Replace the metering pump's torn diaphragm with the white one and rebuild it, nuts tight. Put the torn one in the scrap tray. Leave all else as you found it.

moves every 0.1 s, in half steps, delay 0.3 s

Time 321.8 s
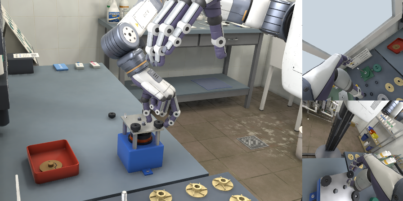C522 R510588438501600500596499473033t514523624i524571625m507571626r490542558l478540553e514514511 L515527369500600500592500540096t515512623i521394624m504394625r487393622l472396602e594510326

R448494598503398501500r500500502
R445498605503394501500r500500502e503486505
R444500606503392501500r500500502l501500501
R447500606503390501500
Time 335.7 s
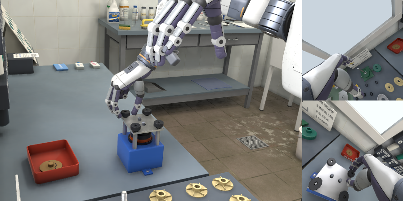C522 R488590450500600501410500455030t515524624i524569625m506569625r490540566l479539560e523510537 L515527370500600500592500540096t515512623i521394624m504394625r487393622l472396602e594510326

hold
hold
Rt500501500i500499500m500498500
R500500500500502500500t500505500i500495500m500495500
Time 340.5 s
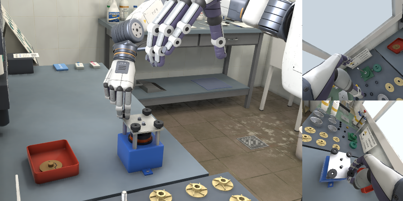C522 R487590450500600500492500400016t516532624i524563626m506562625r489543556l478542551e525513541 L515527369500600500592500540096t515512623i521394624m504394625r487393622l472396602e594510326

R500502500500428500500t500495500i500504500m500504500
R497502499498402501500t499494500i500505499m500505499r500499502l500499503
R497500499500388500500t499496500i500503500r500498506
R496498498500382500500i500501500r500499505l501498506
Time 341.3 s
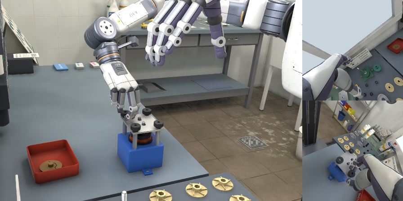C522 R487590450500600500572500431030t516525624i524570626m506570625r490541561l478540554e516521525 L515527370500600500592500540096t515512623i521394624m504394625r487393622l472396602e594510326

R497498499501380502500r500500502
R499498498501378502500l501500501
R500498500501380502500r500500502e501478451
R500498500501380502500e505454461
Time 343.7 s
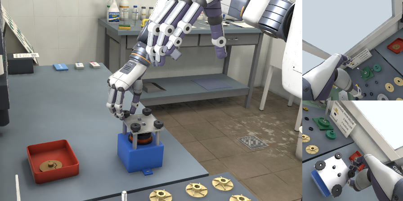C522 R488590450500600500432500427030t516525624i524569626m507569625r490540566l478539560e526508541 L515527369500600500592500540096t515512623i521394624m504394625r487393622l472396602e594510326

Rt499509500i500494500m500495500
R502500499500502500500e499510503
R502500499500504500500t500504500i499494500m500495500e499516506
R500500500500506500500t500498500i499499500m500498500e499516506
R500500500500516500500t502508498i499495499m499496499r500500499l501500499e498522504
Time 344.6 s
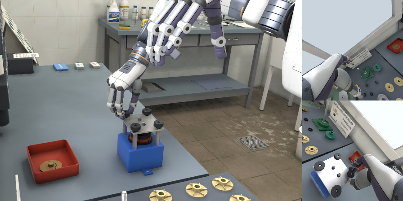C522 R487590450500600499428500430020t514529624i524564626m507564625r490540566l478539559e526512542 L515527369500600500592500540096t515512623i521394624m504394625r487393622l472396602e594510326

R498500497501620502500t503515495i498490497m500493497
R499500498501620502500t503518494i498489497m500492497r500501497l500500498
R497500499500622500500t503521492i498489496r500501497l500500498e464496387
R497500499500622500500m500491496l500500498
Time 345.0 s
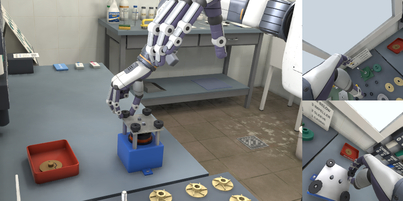C522 R488590450500600500402500478017t514532624i524564626m506563625r490540562l479540555e521517535 L515527370500600500592500540096t515512623i521394624m504394625r487393622l472396602e594510326

R497500499502620499500r500501497l500501498e481498397
R497500499502622499500t505521493e489482399
R496500501502620499500e497468410
R497500502500622500500e500476422
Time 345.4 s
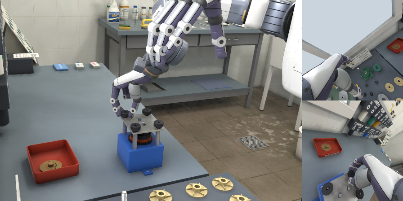C522 R488590450499600499418500557017t513532624i524563625m506563625r490541558l479540553e514518515 L516527369500600500592500540096t515512623i521394624m504394625r487393622l472396602e594510326

R497500502500622500500r500502499l500501499
R497500502500620500500
R497500502499620498500
R497500502500620500500e499526506
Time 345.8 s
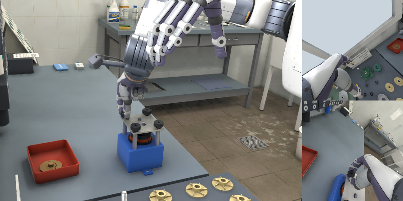C522 R487590449500600500488500599017t513532624i524563625m506563624r490542556l478541551e512514497 L516527369500600500592500540096t515512623i521394624m504394625r487393622l472396602e594510326

R498500504500620500500
R498500504498618501500
R498500504498620501500
R498500504498620501500
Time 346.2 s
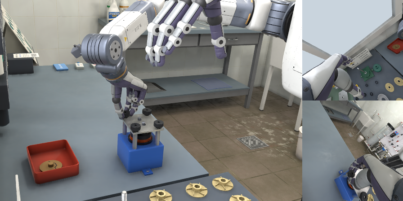C522 R487590450500600501567499575017t513532624i524563625m506563624r490543556l478542550e512520494 L515527369500600500592500540096t515512623i521394624m504394625r487393622l472396602e594510326

R499500506498622501500t506520493
R501500504498622501500
R501500504498620501500
R501500504498620501500
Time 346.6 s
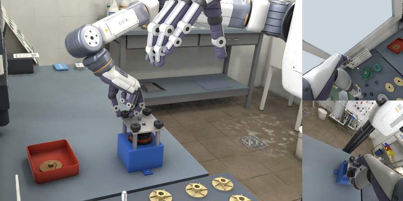C522 R487590450500600501600500502017t513532624i524563625m506563624r490543556l478542550e512523504 L515527369500600500592500540096t515512623i521394624m504394625r487393622l472396602e594510326

R501500504498622501500
R502500503498616501500e545476598
R502500503497602502500
R501500502498590504500
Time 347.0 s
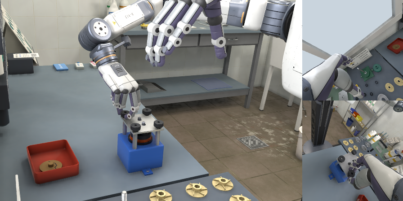C522 R487590450501600501569500428017t514532624i524563625m506563624r490543556l478542550e516522525 L515527369500600500592500540096t515512623i521394624m504394625r487393622l472396602e594510326

R501500502499556503500
R501500502498522501500
R501500502498504501500
hold
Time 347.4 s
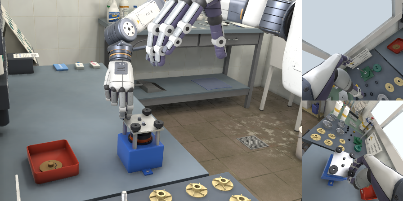C522 R487590450501600500502500400017t515532624i524564625m506564624r490543556l478542550e524517540 L515527369500600500592500540096t515512623i521394624m504394625r487393622l472396602e594510325

Rt503513496i499491498m499494498
Rt502507498i499496499m500497499
R500500500500496500500t501500500i499500500m501500500
R500500500500486500500t500498500i500502500m501502500
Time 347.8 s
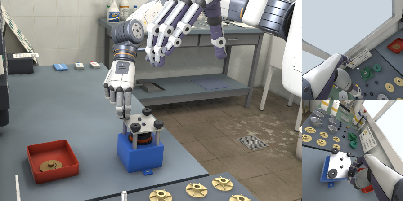C522 R487590450500600500492500400017t515532624i524564625m506564624r490543556l478542550e525515542 L515527369500600500592500540096t515512623i521394624m504394625r487393622l472396602e594510325

R499500498500468500500t500496500i500504500m500504500
R500502500500444500500
R500502500500414500500
R499500498500394500500t500497500m499500500r500498504l500499503e461524425
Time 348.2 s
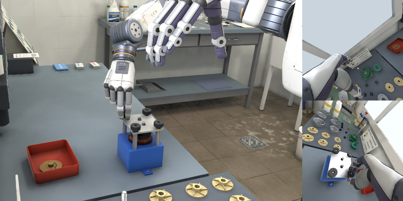C522 R487590450500600500498500400021t515530624i524566626m507566625r490543556l478542550e524516542 L515527369500600500592500540096t515512623i521394624m504394625r487393622l472396602e594510325

R498500497500386500500m500500501
R498500497500386500500m500500501r500497504l501498505
R499500498500384500500r500499505l500499503
R499498498501384502500l500500503
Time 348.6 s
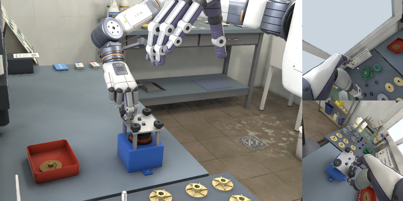C522 R487590450500600500556500417027t514527624i524569626m506568625r490542558l478541552e519522533 L515527370500600500592500540096t515512623i521394624m504394625r487393622l472396602e594510325

R499500498503386501500r500500504l500500503
R499500498503384501500l501500502e491490405
R499500498503386501500r500500502l501500502
R499498498501384502500e501474437
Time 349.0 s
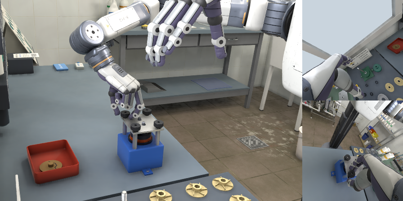C522 R487590450500600499598500482028t514526624i524569626m506569626r490540563l478540556e513524513 L515527369500600500592500540096t515512623i521394624m504394625r487393622l472396602e594510325

R500500500501384502500e503462452
R500498500501386502500l500499501
R500500500501388502500
R500500500501386502500e504464499
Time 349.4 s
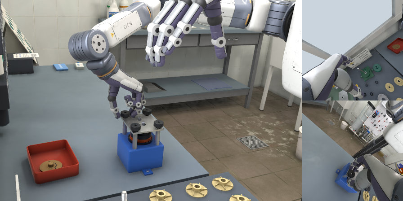C522 R487590450501600499582500558028t514526624i524569626m506568626r490540566l479540559e512522497 L515527369500600500592500540096t515512623i521394624m504394625r487393622l472396602e594510326

R500500500501386502500
R503498501500388500500
R503500501502386499500
R501500502502386499500
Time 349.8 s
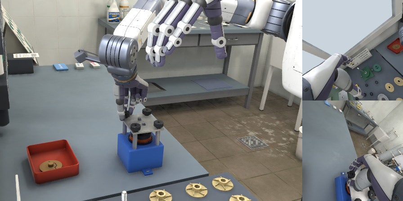C522 R487590450500600500516500599028t514526624i524569626m506568626r490540566l479539560e512514493 L515527369500600500592500540096t515512623i521394624m504394625r487393622l472396602e594510326

R501500502500388500500
R501500502500388500500
R501500502500386500500
R501500502500388500500e521512609
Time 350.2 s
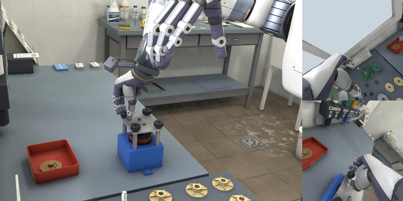C522 R487590450500600501440499580028t514526624i524569626m506568626r490540566l479539560e514508501 L516527369500600500592500540096t515512623i521394624m504394625r487393622l472396602e594510326

R500500500499386498500e527536622
R498500501499386498500
R498500504498386501500
R497498502498410501500
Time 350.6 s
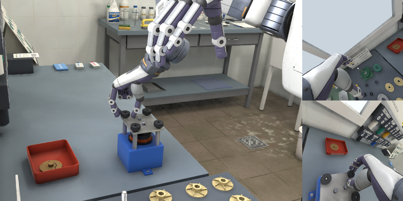C522 R488590450500600501401500514028t514526624i524569626m506568626r490540566l479539560e517506519 L516527369500600500592500540096t515512623i521394624m504394625r487393622l472396602e594510326

R497498502498454501500
hold
hold
hold
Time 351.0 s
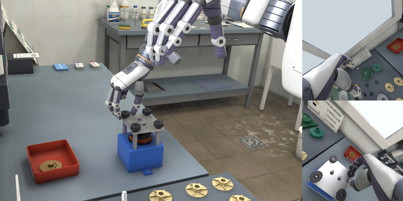C522 R488590450499600500415500448028t514526624i524569626m506568626r490540566l479539560e524511538 L516527370500600500592500540096t515512623i521394624m504394625r487393622l472396602e594510326

hold
hold
R502502499t501508501i500494500m500494500
R502502499500502500500e499510503
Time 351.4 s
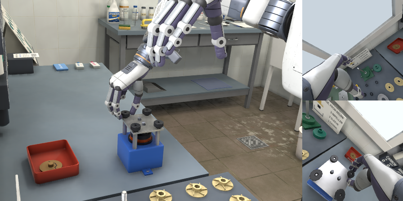C522 R487590450499600500416500446028t514526624i524569626m506568626r490540566l479539560e524511540 L515527369500600500592500540096t515512623i521394624m504394625r487393622l472396602e594510326

R502500499500504500500t500504500i500494499m500494499e500514507
R501500502500508500500t500503499i499497499e499518506
R500500500500520500500t501512496i499493498m500493497r500500498l500501498e494510495
R502500499500538500500t502520493i498490497m500490496r500500497l501500497
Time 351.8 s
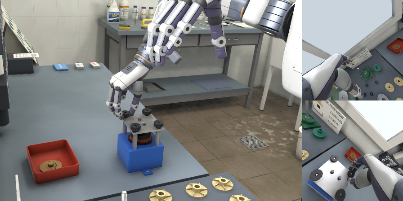C522 R488590450499600500415499447020t515530625i524565626m506564626r490540566l479539560e524511540 L515527369500600500592500540096t515512623i521394624m504394625r487393622l472396602e594510326

R502500499500568500500t503522492i498488496m499489495l501501497
R499500498500592500500t503517494i498490497m499491496r500500497l501501497e466494424
R499500498500604500500t502513496i498492498m500492497r500500497
R499498498500608500500t502515495r500500497l500500498
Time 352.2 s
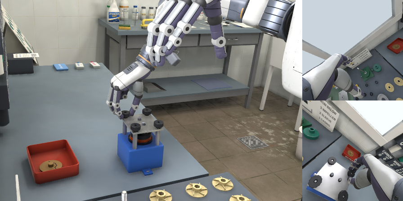C522 R488590450500600500407500464017t514532624i524564625m506563626r490540563l479539557e523514538 L515527370500600500592500540096t515512623i521394624m504394625r487393622l472396602e594510326

R499498498502608499500t503518494i498491497m500492497r500500497l500500498e470500399
R499500498502608499500t503520493i498490497m499490496l500500498e477498402
R497498499502608499500t503521492i498489496r500501497l500501498
R497498499500606500500l500501498e489512427
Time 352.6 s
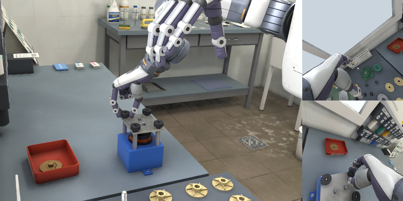C522 R488590450500600499406500534017t514531624i524563626m506563625r490540560l479540554e516514523 L516527369500600500592500540096t515512623i521394624m504394625r487393622l472396602e594510326

R497500499500606500500t503518494i499491497m500492496e496494426
R498498501500606500500t503516495i499493498m500493497r499501499l500501499e498490433
R498498501500606500500t504518494i499492497e501490444
R497498502500606500500t504521493i499491497m500491496r499501499
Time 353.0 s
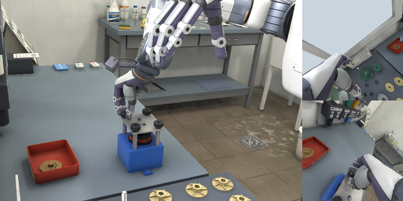C522 R487591450500600500454500589017t514531624i523563625m505562625r491541557l479541552e513515505 L515527369500600500592500540096t515512623i521394624m504394625r487393622l472396602e594510326

R497498502500606500500i498490497r500502499
R497498502500606500500i498490497
R497498502500606500500
R498498504500598500500
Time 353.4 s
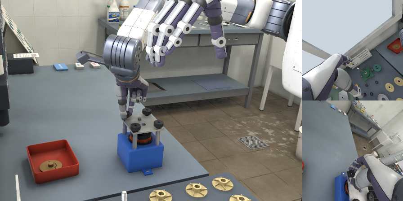C522 R487591449500600500526500597017t514531624i524563625m506563625r490542556l478542551e512514494 L515527369500600500592500540096t515512623i521394624m504394625r487393622l472396602e594510326

R498498504500564500500
R498498504498528501500
hold
hold
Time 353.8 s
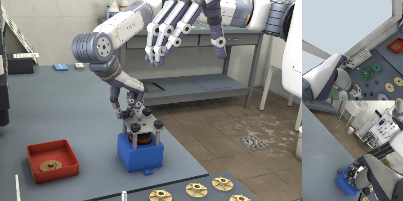C522 R487591450501600501582499557017t514532624i524563625m506563625r490543556l478542551e512520494 L515527369500600500592500540096t515512623i521394624m504394625r487393622l472396602e594510326

hold
R499498503500508500500t507531487i498484495m500485493e500492500
R499498503500518500500t508536483i497481493m500482491
R499498503501528502500t508538481i497480492m499480490
R498498504499536503500
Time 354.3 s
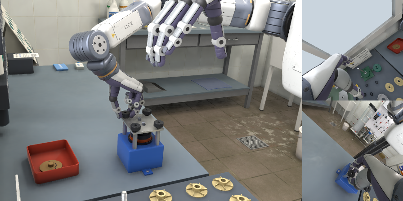C522 R487591450501600500585499552017t513532624i524563625m506563625r490543556l478542551e512521496 L515527369500600500592500540096t515512623i521394624m504394625r487393622l472396602e594510326

R498498504498540501500t508536482i496481492m499481491
R499498503500540500500t508533485i495482493m502484493
R501498504500540500500t508530487i495483494m503488495
R499498506498542501500t507528488i496484494m503490495
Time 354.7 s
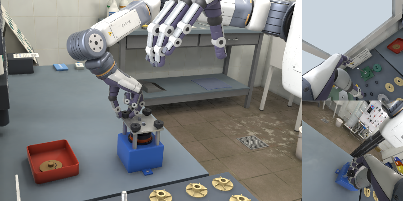C522 R487591450500600501593500536014t513533624i526562625m503561625r490543556l478542551e512521497 L515527369500600500592500540096t515512623i521394624m504394625r487393622l472396602e594510326

R499498506498542501500t507525491i497485495m502490496
R500500507500540500500t506522492i497486495m501491496
R500500507500540500500t507521493i497487496
R500500507500540500500t507519494i496488496m500492497
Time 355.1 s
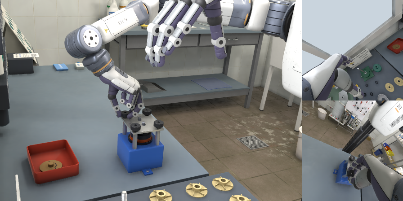C522 R487590449501600500600499509014t513533624i525563626m505561625r490543556l478542551e512522502 L515527369500600500592500540096t515512623i521394624m504394625r487393622l472396602e594510326

R499500506499542503500t508518494i497489496
R499500506499542503500m500493497
R499500506498542501500t509518494
R501500504500540500500t509521493i496487496m501490496
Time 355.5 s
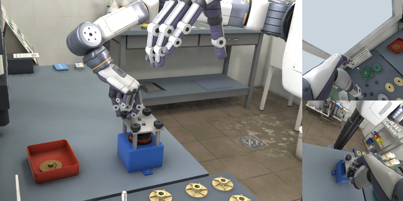C522 R487590450501600500598499481015t512532624i525563626m505561625r490543556l478542551e512522509 L515527369500600500592500540096t515512623i521394624m504394625r487393622l472396602e594510326

R501500504500532500500t510524491i496485495m501488495
R501500504500522500500t510526489m500487494
R501500504500514500500t510526490i497484494
R502500506501514502500t511525490i497484494m499488495
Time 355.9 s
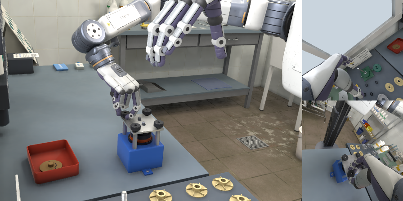C522 R487590450501600500589499454015t512532624i525563626m505562626r490543556l478542551e514522516 L515527369500600500592500540096t515512623i521394624m504394625r487393622l472396602e594510326

R502500506499514503500
R502500506498514501500e506488515
R501500504500514500500
R501500504500514500500t513524491m500489496
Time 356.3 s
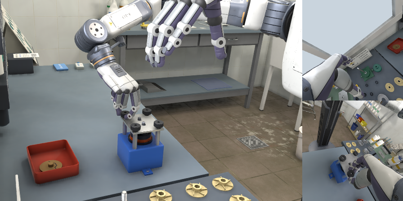C522 R487590450501600500582499443015t512532624i525563626m506562625r490543556l478542551e514522519 L515527369500600500592500540096t515512623i521394624m504394625r487393622l472396602e594510326

R501500504501514502500
R501500502500500500500
hold
hold
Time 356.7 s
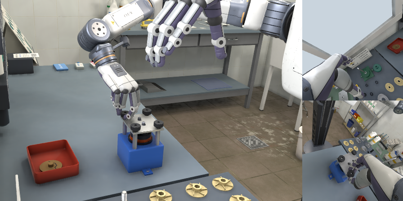C522 R487590450501600500577499436015t511532624i525563626m506562625r490543556l478542551e515520522 L515527369500600500592500540096t515512623i521394624m504394625r487393622l472396602e594510326

hold
Rt514524491
Rt513523492i497486495m500490496
Rt507511497i498493498m500495498
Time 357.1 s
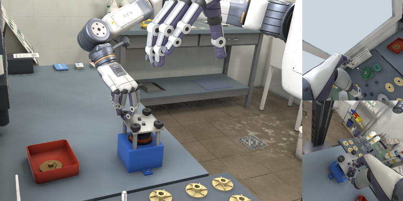C522 R487590450502600500577499436016t513532624i525563626m506561626r490543556l478542551e515520521 L515527369500600500592500540096t515512623i521394624m504394625r487393622l472396602e594510326

R502500503500498500500t499500500i500501500m499500500
R501500504500496500500t500498500i500502500m500502500
R499500503t501496500i500504500m500504500
R501492502499498503500t502489500i500511500m500512500r500498502l500499502
R501480502t503478499i499521499m500524498r500499504
R499462503t502483500i499516500m500519499r500498507l501498505
R501446504m500509499l500499503
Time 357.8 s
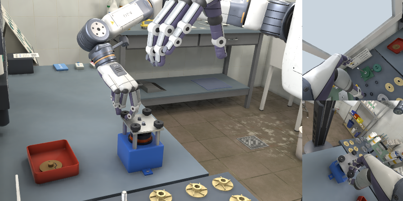C522 R487590450502600500578499437023t512528624i525567626m506566626r490543556l478542551e515520521 L515527369500600500592500540096t515512623i521394624m504394625r487393622l472396602e594510326

R502434525r500500504
R507430556r500500502l501499503
R511442580t501500500r500500502
R512456589l501499503
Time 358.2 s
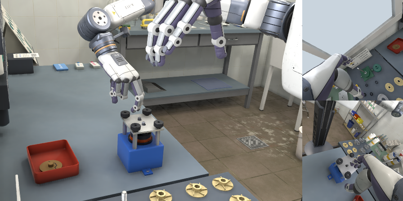C522 R487582451500600500578499438061t514510624i524585626m506585625r490541563l478540556e516517522 L515527369500600500592500540096t515512623i521394624m504394625r487393622l472396602e594510326

R510472575r500499501
R505484550r500499501
R502492525
hold
